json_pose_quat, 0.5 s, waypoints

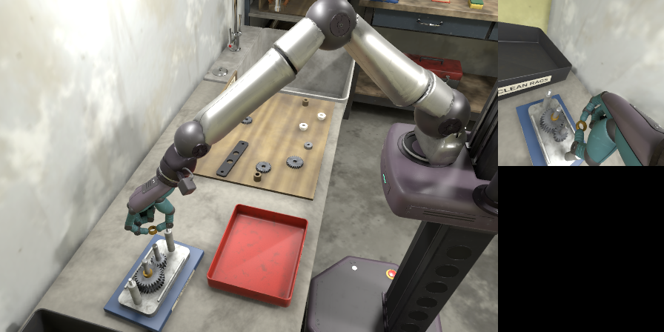R 659 330 1003, -7 16 -98, 91 42 0, 7, tips 17 30 106, 18 61 108, 6 43 67, -10 41 60, -21 40 54. Base. Camera 357 810 1697, 13 -72 -68, -98 -20 1
{"arm": {"position": [0.659, 0.330, 1.003], "rotation": [0.074, -0.535, -0.840, -0.047], "gripper": 0.007, "thumb": [0.017, 0.030, 0.106], "index": [0.018, 0.061, 0.108], "middle": [0.006, 0.043, 0.067], "ring": [-0.010, 0.041, 0.060], "little": [-0.021, 0.040, 0.054]}, "base": [0.000, 0.000, 0.000]}

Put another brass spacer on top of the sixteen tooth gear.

{"arm": {"position": [0.653, 0.347, 0.990], "rotation": [0.068, -0.536, -0.841, -0.037], "gripper": 0.004, "thumb": [0.017, 0.032, 0.106], "index": [0.019, 0.057, 0.106], "little": [-0.021, 0.040, 0.055]}}
